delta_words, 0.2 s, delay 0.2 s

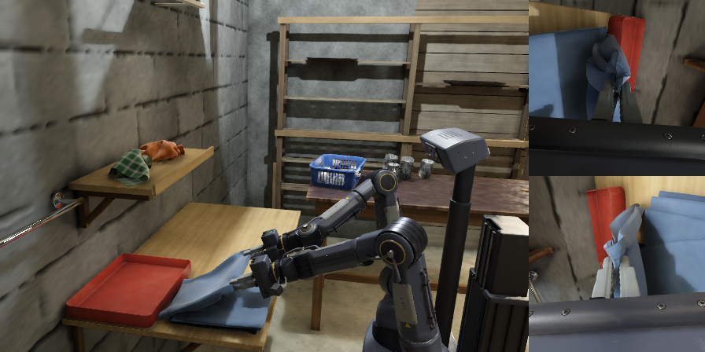R -42 638 1276, -91 39 16, 39 92 -7, 7. L -73 638 1086, -91 39 16, -38 -92 7, 7. Base. Camera 770, 1 27 96, 100 -2 0

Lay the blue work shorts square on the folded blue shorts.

R right 29 down 26 near 4 tipleft 1 close 1 L right 29 down 26 near 5 tipleft 1 close 2 B500500500
